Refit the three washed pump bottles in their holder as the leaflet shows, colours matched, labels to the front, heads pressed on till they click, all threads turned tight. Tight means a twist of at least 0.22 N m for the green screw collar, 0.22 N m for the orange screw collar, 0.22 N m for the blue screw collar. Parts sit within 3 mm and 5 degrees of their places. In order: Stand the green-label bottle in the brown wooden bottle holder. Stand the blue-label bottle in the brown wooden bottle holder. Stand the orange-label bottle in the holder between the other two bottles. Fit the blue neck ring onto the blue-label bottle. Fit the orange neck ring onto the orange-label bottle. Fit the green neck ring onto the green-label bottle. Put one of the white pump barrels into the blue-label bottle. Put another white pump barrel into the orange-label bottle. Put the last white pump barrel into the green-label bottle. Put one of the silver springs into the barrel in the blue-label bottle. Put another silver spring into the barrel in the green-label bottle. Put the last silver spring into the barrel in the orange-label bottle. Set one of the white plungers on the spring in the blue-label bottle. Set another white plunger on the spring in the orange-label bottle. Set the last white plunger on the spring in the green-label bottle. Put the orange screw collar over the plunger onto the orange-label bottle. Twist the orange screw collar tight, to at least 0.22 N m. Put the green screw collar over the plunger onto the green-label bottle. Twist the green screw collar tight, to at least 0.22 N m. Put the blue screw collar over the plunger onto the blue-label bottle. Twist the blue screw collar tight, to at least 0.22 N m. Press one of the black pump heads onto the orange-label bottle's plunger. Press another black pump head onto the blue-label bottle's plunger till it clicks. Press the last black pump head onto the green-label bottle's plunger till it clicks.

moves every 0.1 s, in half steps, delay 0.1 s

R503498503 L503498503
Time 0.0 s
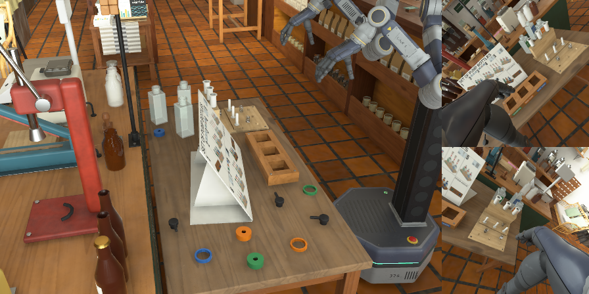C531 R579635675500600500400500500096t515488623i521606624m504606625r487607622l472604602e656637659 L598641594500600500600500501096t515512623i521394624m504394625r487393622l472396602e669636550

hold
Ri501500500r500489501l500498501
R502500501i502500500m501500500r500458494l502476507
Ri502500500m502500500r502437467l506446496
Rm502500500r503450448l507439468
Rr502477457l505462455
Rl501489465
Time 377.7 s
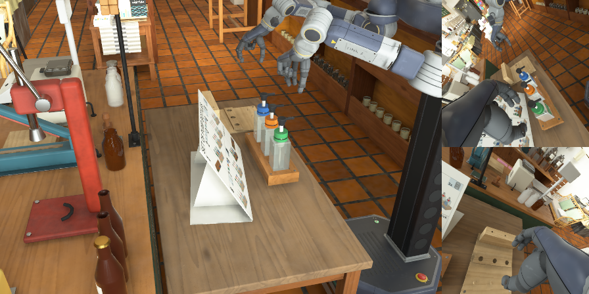C531 R529642647500600500401500516059t515510625i524584625m506584625r490540566l479539559e603610703 L554625540500600501529501404040t515481624i524426625m506425625r490460566l479461560e626595484

hold
hold
hold
hold
hold
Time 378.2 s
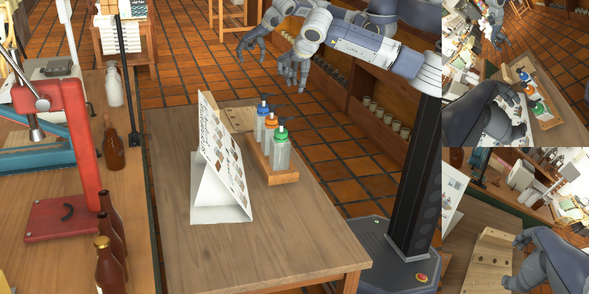C531 R529642647500600500401500516059t515510625i524584625m506584625r490540566l479539559e603610703 L554625540500600501529501404040t515481624i524426625m506425625r490460566l479461560e626595484

hold
hold
hold
hold
hold
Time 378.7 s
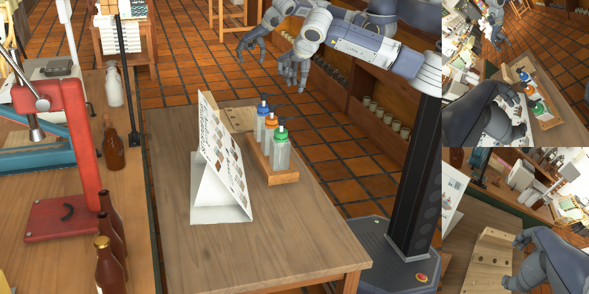C531 R529642647500600500401500516059t515510625i524584625m506584625r490540566l479539559e603610703 L554625540500600501529501404040t515481624i524426625m506425625r490460566l479461560e626595484

done
